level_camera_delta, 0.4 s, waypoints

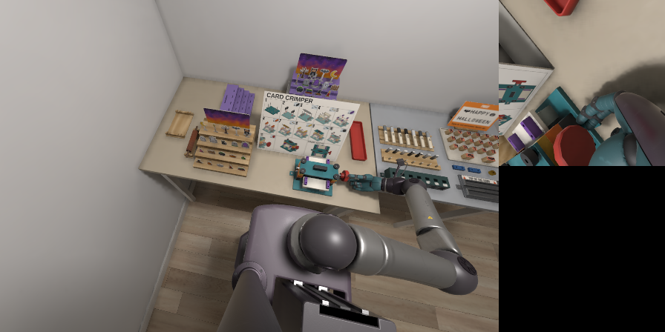R 454 806 327, -98 0 19, 7 94 33, 65, tips 15 6 125, 24 86 126, 7 87 125, -10 41 63, -21 39 58. Base. Camera 881, 0 90 43, 100 0 0

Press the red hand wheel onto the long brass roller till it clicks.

R537462493500499499499t500500500i500501500m500501500r500499502l500500502 B500500500
